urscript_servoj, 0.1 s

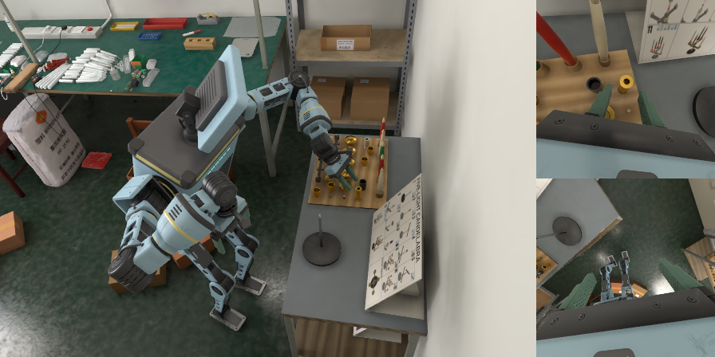R joints 142 51 -83 110 -60 111 -108, 390 -246 414, 0 0 -100, -10 -99 0, 110. L joints 93 71 -91 120 -141 52 -119, 523 333 98, 64 -6 -77, -10 -100 -1, 46. Torso joints 444. Base. Camera 950 -772 1445, -41 54 -73, 86 49 -12
servoj([2.4799, 0.8944, -1.4450, 1.9234, -1.0518, 1.9314, -1.8933]) # right
rq_move(0) # right
servoj([1.6271, 1.2429, -1.5904, 2.0988, -2.4576, 0.9127, -2.0705]) # left
rq_move(149) # left
set_torso([0.444])
set_base([0.000, 0.000, 0.0000])

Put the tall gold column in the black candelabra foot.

servoj([1.6189, 1.2312, -1.5920, 2.0792, -2.4648, 0.9028, -2.0693]) # left
